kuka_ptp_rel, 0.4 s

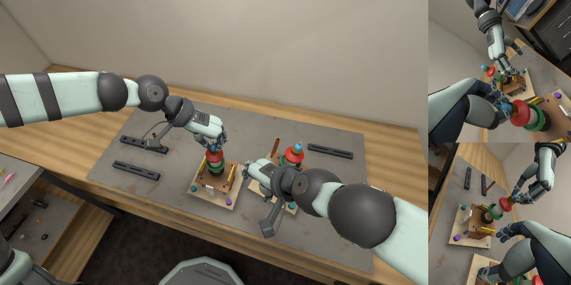R joints 141 46 58 130 41 -8 -50, 412 -96 204, 0 1 -100, 65 76 1, 59, tips 12 4 104, 20 75 105, 5 75 105, -8 34 56. L joints 152 17 25 107 -12 -31 -58, 466 34 248, 5 -5 -100, -24 97 -6, 7, tips 13 -30 104, 20 -49 105, 4 -49 105, -8 -36 47. Torso joints 679. Base. Camera 219 -87 675, 50 23 -83, 32 -94 -7

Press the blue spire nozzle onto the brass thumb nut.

R: PTP_REL {A1 0.12, A2 0.11, A3 0.03, A4 0.27, A5 0.05, A6 0.09, A7 0.13}
R: GRIP(59.2)
L: PTP_REL {A1 0.67, A2 0.00, A3 0.33, A4 -0.18, A5 0.10, A6 -0.62, A7 0.60}
L: GRIP(0.0)
L: SET_thumb({thumb_x 0.0, thumb_y 1.3, thumb_z 1.1})
L: SET_index({index_x 0.2, index_y -1.2, index_z 0.6})
L: SET_middle({middle_x 0.4, middle_y -1.1, middle_z 0.7})
